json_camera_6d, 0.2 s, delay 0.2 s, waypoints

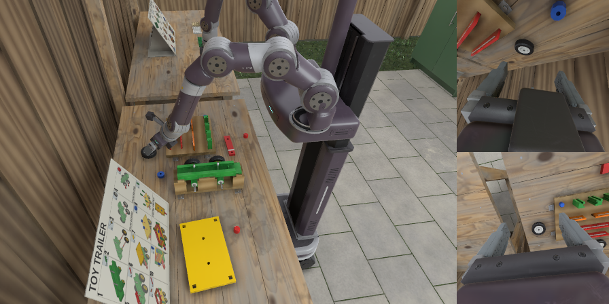R -88 -394 1438, -3 72 69, 15 69 -71, 94. L -279 -29 1169, -51 30 81, -60 54 -58, 94. Base. Camera 1693, 3 -72 -69
{"right": {"position": [-0.088, -0.394, 1.438], "rotation": [0.988, -0.083, 0.128, 0.150, 0.687, -0.711], "gripper": 0.094}, "left": {"position": [-0.279, -0.029, 1.169], "rotation": [0.613, 0.784, 0.099, -0.602, 0.544, -0.584], "gripper": 0.094}, "base": [0.000, 0.000, 0.000]}

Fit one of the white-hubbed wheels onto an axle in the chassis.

{"right": {"position": [-0.092, -0.395, 1.446], "rotation": [0.990, -0.077, 0.114, 0.136, 0.686, -0.715], "gripper": 0.094}, "left": {"position": [-0.282, -0.032, 1.174], "rotation": [0.617, 0.781, 0.097, -0.598, 0.545, -0.587], "gripper": 0.094}, "base": [0.015, -0.043, 0.003]}
